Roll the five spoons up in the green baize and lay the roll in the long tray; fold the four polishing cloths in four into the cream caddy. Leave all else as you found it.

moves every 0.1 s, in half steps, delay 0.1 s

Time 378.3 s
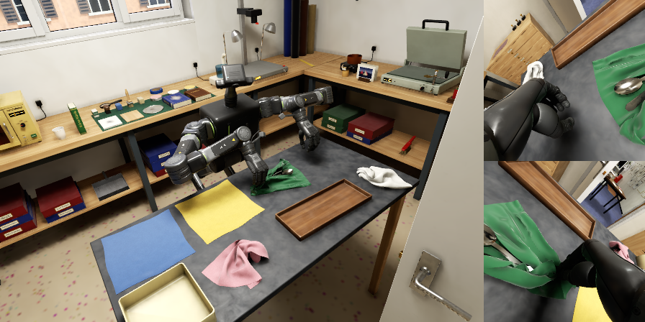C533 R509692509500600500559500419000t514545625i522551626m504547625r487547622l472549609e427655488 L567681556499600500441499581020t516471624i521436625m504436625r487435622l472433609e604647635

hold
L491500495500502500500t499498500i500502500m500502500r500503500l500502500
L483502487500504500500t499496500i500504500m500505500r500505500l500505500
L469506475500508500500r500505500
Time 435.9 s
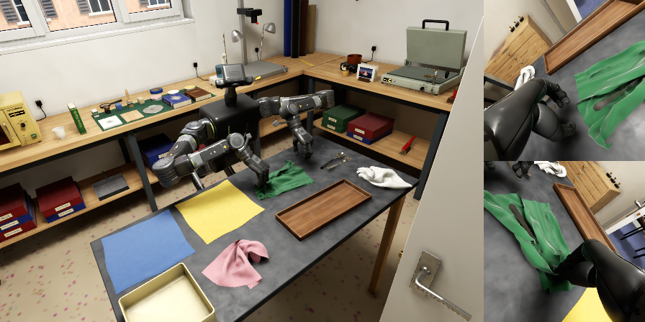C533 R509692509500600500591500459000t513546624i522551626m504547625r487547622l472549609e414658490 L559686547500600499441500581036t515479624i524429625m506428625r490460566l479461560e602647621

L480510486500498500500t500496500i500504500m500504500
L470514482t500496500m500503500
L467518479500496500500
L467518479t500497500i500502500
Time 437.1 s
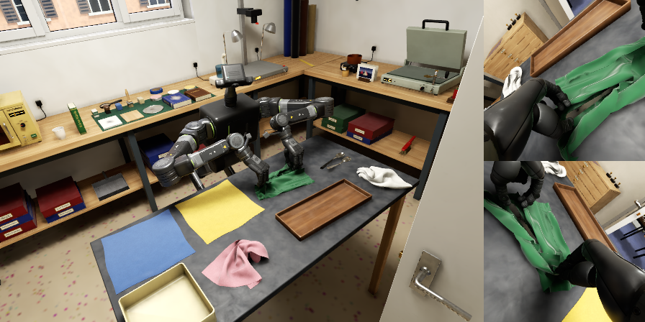C533 R509692509500600500591500459000t513546624i522551626m504547625r487547622l472549609e414658490 L547695538500600500438500579022t515472624i523435625m506435625r490460566l479461560e597650603

L499512502
L499508502
L499506502
L499506502
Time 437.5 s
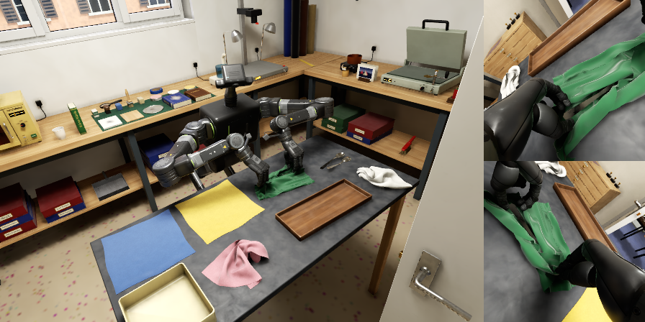C533 R509692509500600500591500459000t513546624i522551626m504547625r487547622l472549609e414658490 L547698538500600500439500579023t515473624i523435625m506434625r490460566l479461560e597651603

hold
hold
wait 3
L501500503
hold
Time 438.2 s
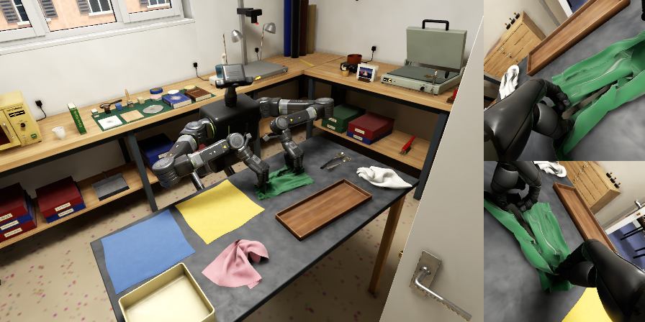C533 R509692509500600500591500459000t513546624i522551626m504547625r487547622l472549609e414658490 L547699538500600500439500579023t515472624i523435625m506434625r490460566l479461560e597651603

hold
hold
Lt500496500i500502500m500503500
Lt500494500i500504500m500505500
hold
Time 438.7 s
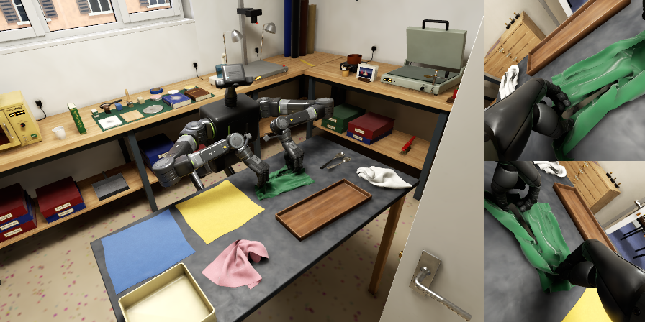C533 R509692509500600500591500459000t513546624i522551626m504547625r487547622l472549609e414658490 L547699538500600500439500579020t515471624i523435625m506436625r490460566l479461560e597651604

Lt500495500i500504500m500505500
Lt500495500i500504500m500505500
Li500504500m500505500
Lt500495500i500504500m500505500
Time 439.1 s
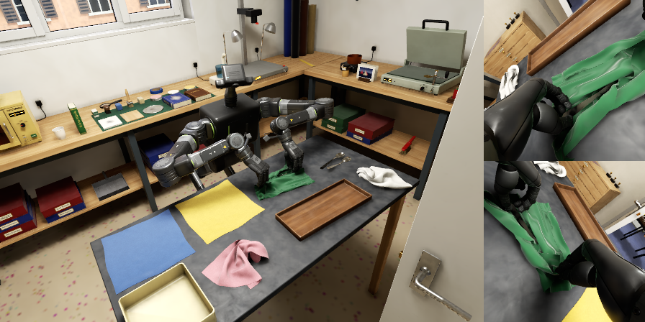C533 R509692509500600500591500459000t513546624i522551626m504547625r487547622l472549609e414658490 L547699538500600500439500579008t515464625i524440625m506442625r490460566l479461560e598651604

Lt500495500i500504500m500505500
Lt500495500i500504500m500505500
Li500505500m500501500
Lt500501499i500505500
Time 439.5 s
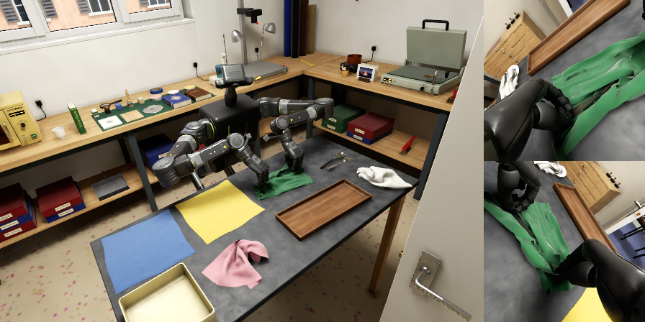C533 R509692509500600500591500459000t513546624i522551626m504547625r487547622l472549609e414658490 L547699538500600500439500579000t515460625i524445625m506447626r490460566l479461560e598651604

Li500505500
Lt501491497i499503498m500506498r500500499l500500499
Lr500500498l500500498
hold
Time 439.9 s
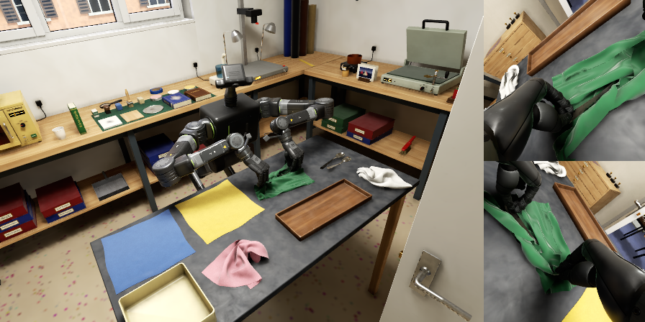C533 R509692509500600500591500459000t513546624i522551626m504547625r487547622l472549609e414658490 L547699538500600500438500579000t515457623i523448625m507449625r490460565l478461559e597651604

Lr500499498
Ll501500499
hold
hold
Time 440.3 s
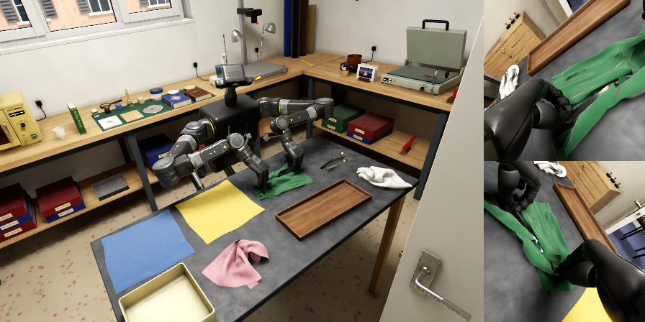C533 R509692509500600500591500459000t513546624i522551626m504547625r487547622l472549609e414658490 L547699538500600500439500579000t515456624i523447625m507449625r490459563l479461557e597651604

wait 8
L501498503
L500496504
L500494504
L502492505
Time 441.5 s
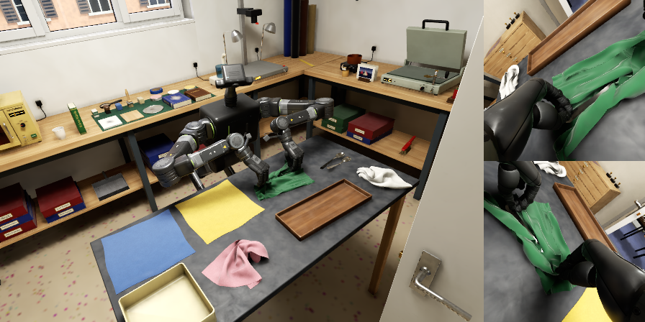C533 R509692509500600500591500459000t513546624i522551626m504547625r487547622l472549609e414658490 L548699538500600500439500579000t516456624i523447625m507449625r490459563l479461557e598651604

L504490506
L505490508501498498500m499503498
L505490508t500493498i499503499r500500499
L508492507t500492497i499504499m499504498l500499499
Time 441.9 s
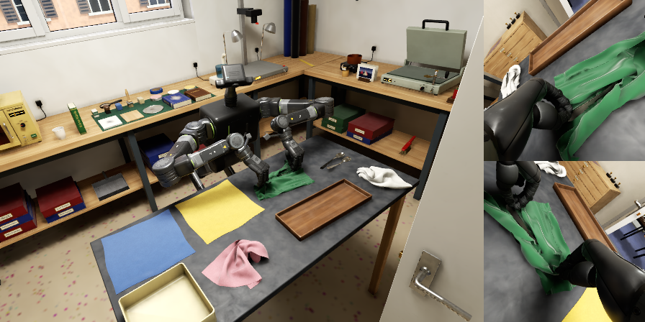C533 R509692509500600500591500459000t513546624i522551626m504547625r487547622l472549609e414658490 L548697540500600500438500578000t516456624i524447625m506449625r490459563l479461557e598650605

L510494508t501491497r500500498
L509496510t501490496i499505498m500505497
L509496510t501490496m500506497l500500499
L509496510t501489496i499506498
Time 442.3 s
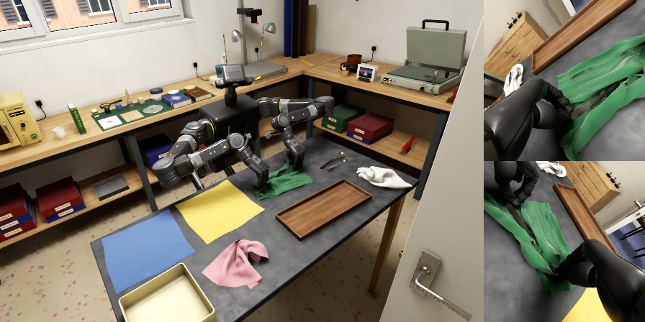C533 R509692509500600500591500459000t513546624i522551626m504547625r487547622l472549609e414658490 L550696541500600500438500578000t515455623i523447625m506449625r490459562l479460556e599650607

L509496510t501492497i499504499m499505498r499500497l500500498
L509496510t500499500i500501500m500501500l500499498
L509496510r500499498
L510498508t500499499m500501499r500499500
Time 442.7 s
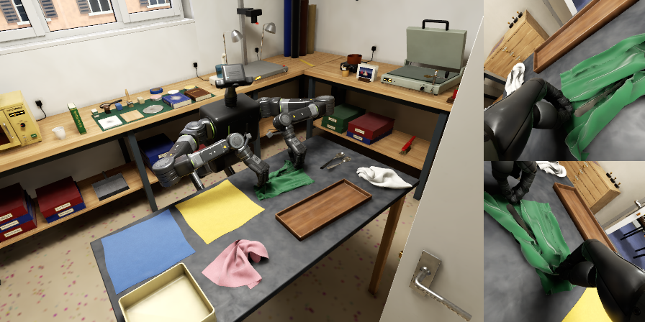C533 R509692509500600500591500459000t513546624i522551626m504547625r487547622l472549609e414658490 L552696542500600500438500578000t516456624i524447625m506449625r490459559l478459554e600650610

L508498507l501500500
L506498507r500500501l501501501
L504496506
L502496505
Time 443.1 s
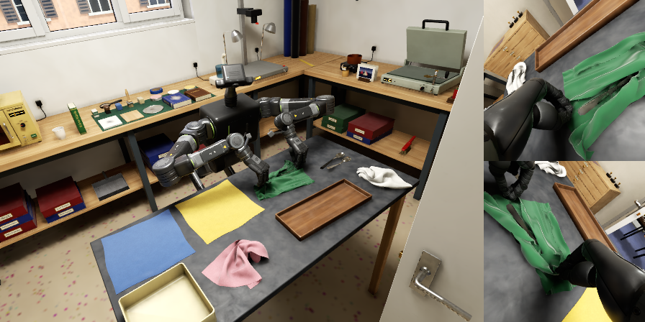C533 R509692509500600500591500459000t513546624i522551626m504547625r487547622l472549609e414658490 L554696543500600500438500578000t516457623i524447625m506449625r490458559l479459554e601650612

Lt500497499m500502499
hold
hold
L500498500500504500500
R499498502500498500500 L501496498500510500500
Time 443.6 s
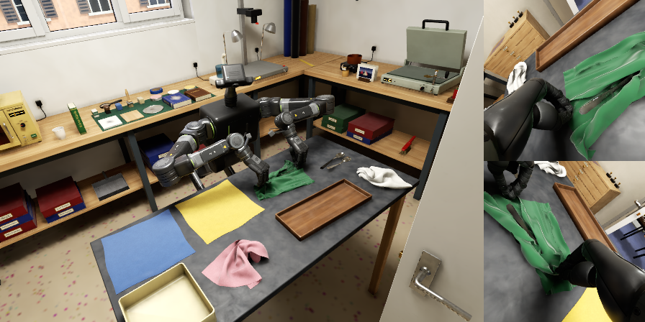C533 R509692509500600500591500459000t513546624i522551626m504547625r487547622l472549609e414658490 L554696544500600500438500578000t516457623i524447625m506449625r490459560l479460555e601650613

R499498502500496500500 L500492494500516500500
R499498502500494500500 L497488490500524500500
R497498503500494500500 L497484486500530500500
R497498503500494500500 L496482483497536501500e504494523
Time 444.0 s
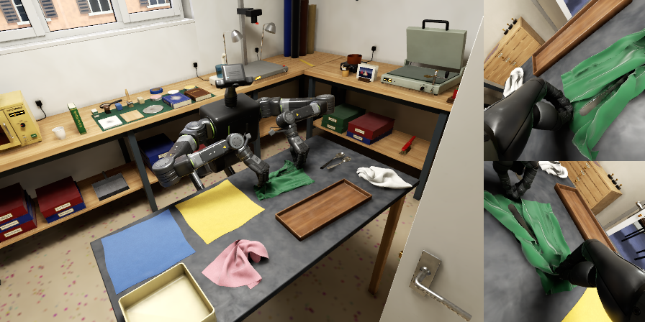C533 R509692509499600500592501462000t513546624i522551626m504547625r487547622l472549609e413659490 L554694542500600500449500586000t516457623i524447625m506449625r490459560l479460555e601651615

R497498503500492500500 L498482482497538501500
R499498502500492500500 L498482482500538500500
R497498501500492500500 L498482482500538500500
R497498501500492500500 L496482482500538500500
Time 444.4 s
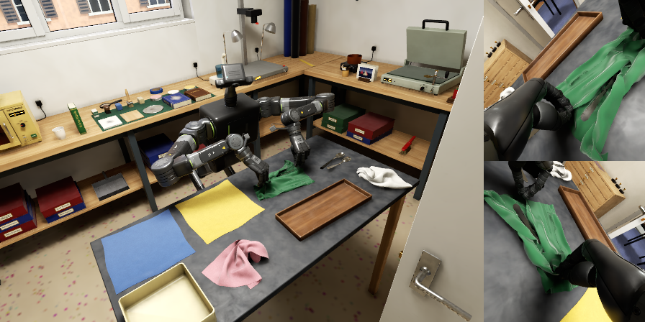C533 R508692509499600500594501467000t513547624i522551626m504547625r487547622l472549609e412659491 L553691538500600500472500596000t516457623i524447625m506449625r490459560l479460555e602650619

R497498503500492500500 L496482483500538500500
R499498504500492500500 L494484483500538500500
R499498504500492500500 L493486480499538502500
R499498502500492500500 L490490475497538501500
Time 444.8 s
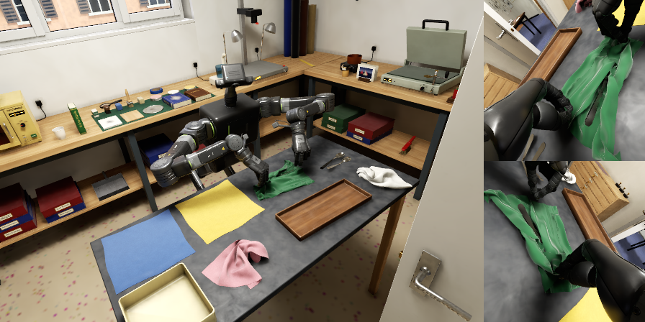C533 R508692510499600500596501471000t513547624i522551626m504547626r487547622l472549609e412659491 L553688535501600500495500600000t516457623i524447625m506449625r490459560l479460555e602650619

R497498501501492498500 L485492471498538499500
R497498501501492498500 L480498467500538500500
R497498501500492500500 L477500466500536500500
R497498501500492500500 L477502464500538500500e489502462
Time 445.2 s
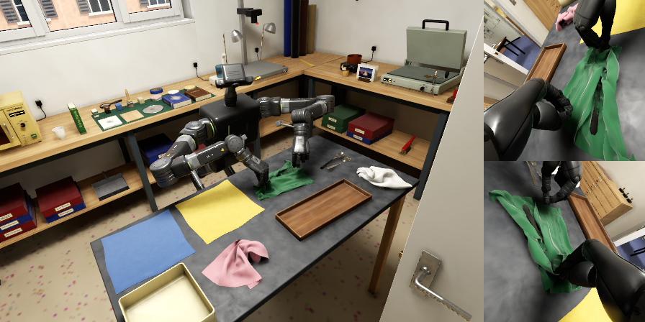C533 R508693510500600500597500476000t513547624i522551626m504547626r487547622l472549609e410659491 L550687529500600500520500598000t516457623i524447625m506449625r490459560l479460555e602652615

R499496504500492500500 L477502464500538500500
R499496504500492500500 L477502464498538499500
R499498504500492500500 L475502463498536499500
R497498503500492500500 L477502464499536502500
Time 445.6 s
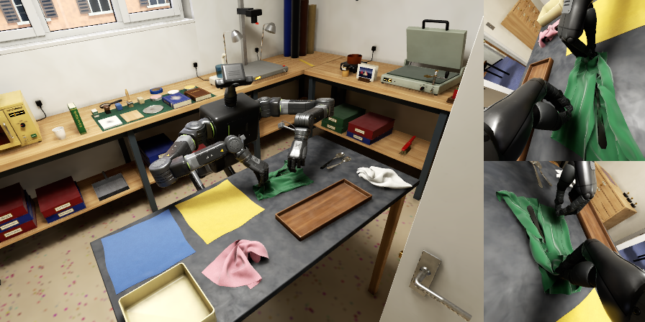C533 R508692510499600500598501482000t513547624i522551626m504547626r487547622l472549609e410659491 L546688521500600500545500589000t516457623i524447625m506449625r490459560l479460555e599653607

R497498503500492500500 L477500464499538502500
R497498503500492500500 L477502464500538500500
R499498502500492500500 L477502466498536499500
R499498502500492500500 L478504468498534499500
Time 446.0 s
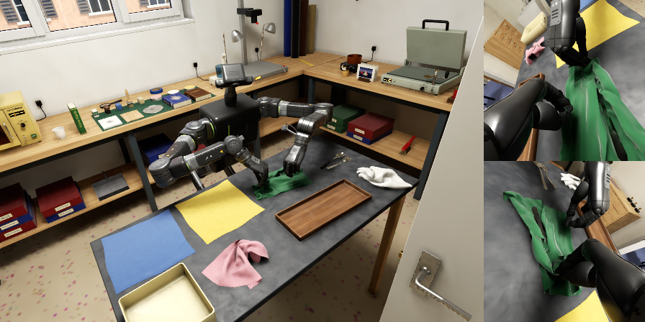C533 R507692510499600500599501488000t513547624i522550626m504548626r487547622l472549609e409660492 L541689513500600500568500573000t516457623i524447625m506449625r490459560l479460555e593656595

R499498504500492500500 L484508475500528500500
R499498504500492500500 L487512482500520500500
R499498504500492500500 L491516490500510500500
R499498504500492500500 L495520496
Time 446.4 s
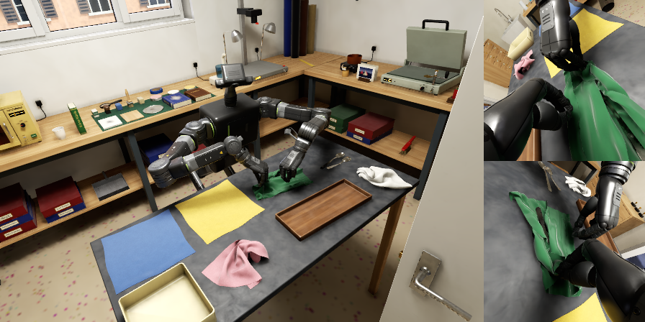C533 R507693510499600500600501493000t513547624i522551626m504548626r487547622l472549609e409660492 L537691508500600500580500560000t516457623i524447625m506449625r490459560l479460555e589659589

R499498504500492500500 L498522499
R499498502500492500500 L497522501
R499498502500492500500 L497520501
R499498504500494500500 L497518501e500504500
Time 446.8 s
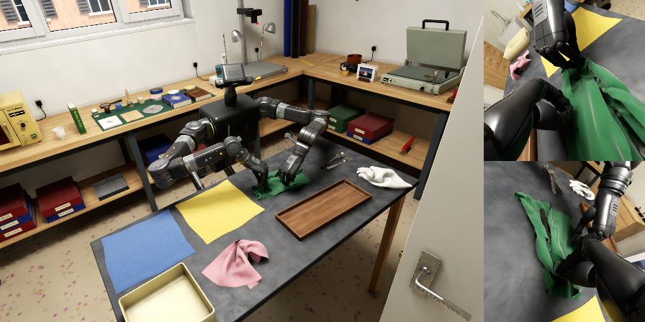C533 R507693510499600500600501499000t513548624i522551626m504548626r487547622l472549609e408660492 L537696507500600500580500560000t516457623i524447625m506449625r490459560l479460555e589661588

R499496504500496500500 L497512501
L499506502
hold
hold
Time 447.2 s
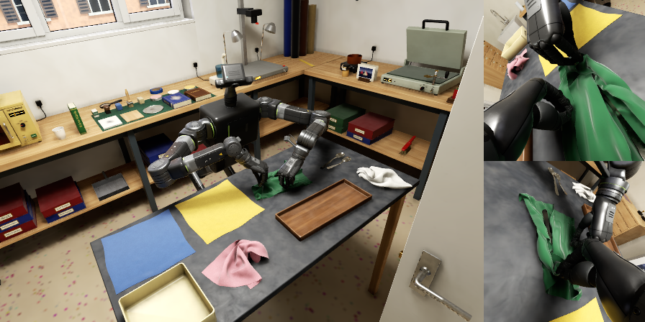C533 R507693510499600500600501501000t513548624i522551626m504548626r487547622l472549609e408661492 L536698507500600500580500560000t516457623i524447625m506449625r490459560l479460555e589661588

hold
hold
hold
R502498505
hold
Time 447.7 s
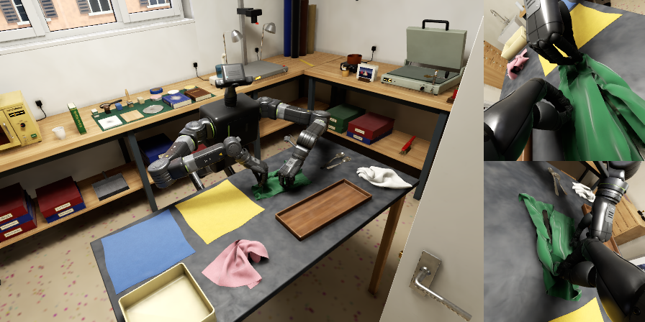C533 R507693510499600500600501501000t513548624i522551626m504548626r487547622l472549609e408661492 L536698507500600500580500560000t516457623i524447625m506449625r490459560l479460555e589661588

hold
hold
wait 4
L501500503
hold
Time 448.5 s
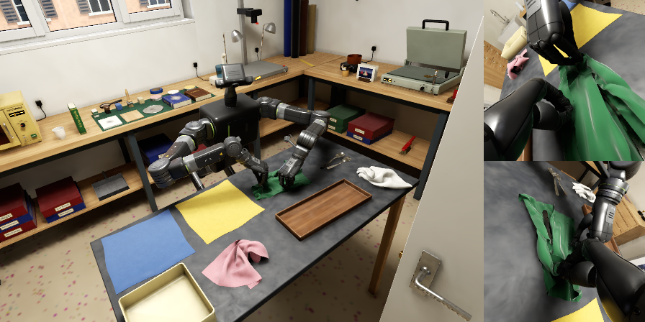C533 R507693510499600500600501501000t513548624i522551626m504548626r487547622l472549609e409661492 L536698507500600500580500560000t516457623i524447625m506449625r490459560l479460555e589661588

L499502502
L499504502
L499504502t500493498i499504498m500504498r500500501
L501504503t502480492i497510496m499510495
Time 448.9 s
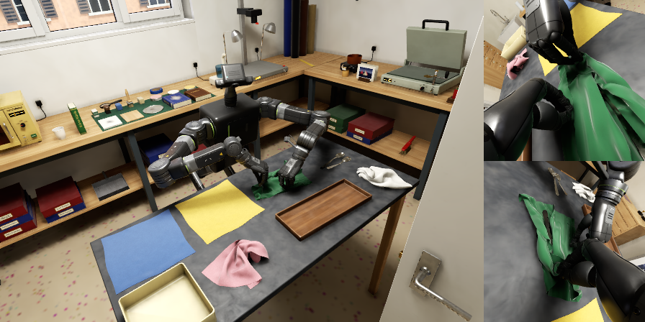C533 R507693510499600500600501501000t513548624i522551626m504548626r487547622l472549609e409661492 L536699507500600500580500560000t516457623i524447625m506449625r490459560l479460555e589662588

L501504503t504469484i496515493m498515491r500499499l500499499
L500506504t504469483i496515493m498515491r500499497l500499498
L500506504
Lr499499497l500499498
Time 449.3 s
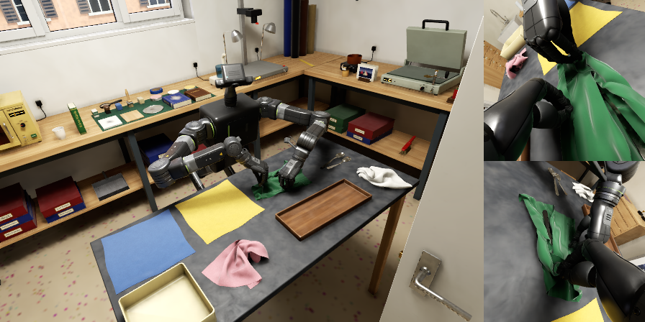C533 R507693510499600500600501501000t513548624i522551626m504548626r487547622l472549609e409661492 L536700507500600500580500560000t516452622i524448625m507451624r490458559l479459554e589663589

L501506503l500499498
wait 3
Lr500499499
L501508503
hold
L500510504
L500512504
hold
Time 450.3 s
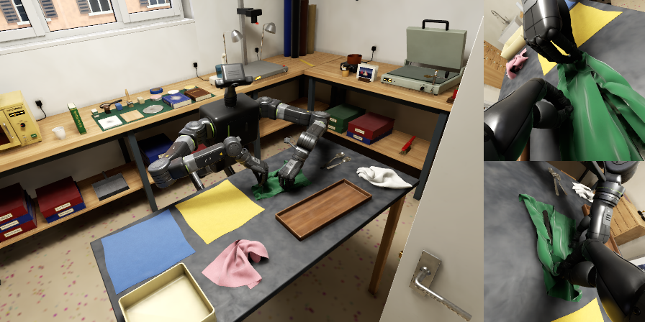C533 R507693511499600500600501501000t513548624i522551626m504548626r487547622l472549609e409661492 L536700507500600500580501560000t516452622i524449625m507451624r490457556l478458551e589663589

hold
L501512503501502498500
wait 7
R499498504
R496498505
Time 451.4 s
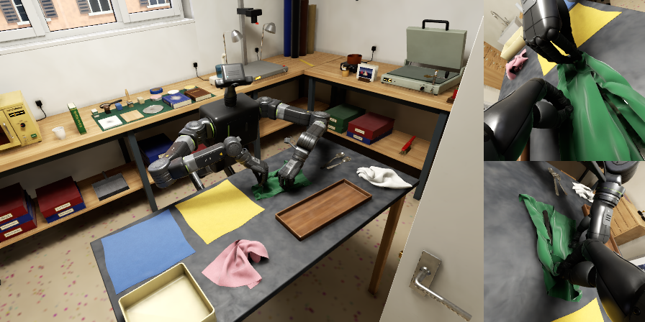C533 R507693511499600500600501501000t513548624i522551626m504548626r487547622l472549609e409661492 L536700506500600499581501559000t516452622i524449624m507451624r490457556l478458551e589663588

R493498506
R492498505
R491498507
R490498509
